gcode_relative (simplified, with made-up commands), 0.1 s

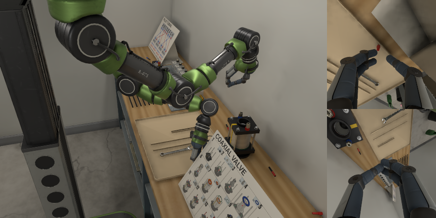R 673 30 1208, -25 38 -89, -90 24 36, 0, tips 0 -4 144, 12 7 146, -12 5 146. L 476 -115 942, 0 -1 -100, -75 -66 0, 20, tips 0 19 146, 12 -18 146, -12 -18 146. Base. Camera 79 -917 1780, 24 80 -55, 96 -28 1

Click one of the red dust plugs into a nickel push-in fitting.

T2 G91 G1 X1.1 Y0.7 Z-3.8 A0.0 B0.1 C0.5 S19.9
